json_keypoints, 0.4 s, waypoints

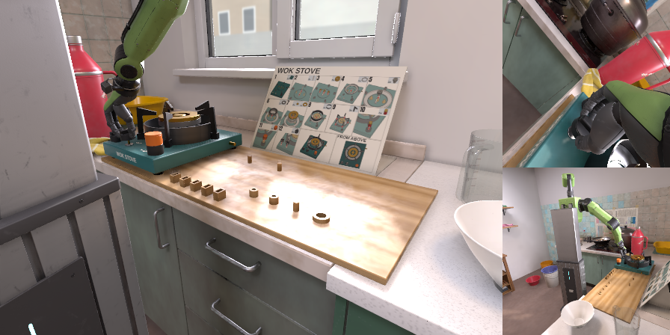R 240 -485 897, -3 -21 -98, 100 -9 -1, 32, tips 14 23 124, 24 70 125, 6 70 125, -10 42 56. Base. Camera -469 91 1097, 43 -83 -35, -89 -46 -2
{"arm": {"points": [244.2, -459.4, 1014.5, 214.8, -482.6, 897.6, 266.2, -487.0, 896.9], "thumb": [14.2, 23.4, 124.1], "index": [23.7, 69.9, 125.2], "middle": [6.0, 70.0, 124.8], "ring": [-10.3, 42.4, 55.7]}, "base": [0.0, 0.0, 0.000]}

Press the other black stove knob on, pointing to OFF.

{"arm": {"points": [242.6, -459.1, 1010.5, 220.8, -483.0, 893.5, 257.2, -486.2, 893.1], "thumb": [17.0, 46.7, 118.0], "index": [22.7, 58.0, 122.4], "middle": [5.9, 58.9, 121.2], "ring": [-10.3, 42.4, 55.6]}, "base": [-0.1, 0.0, 0.000]}
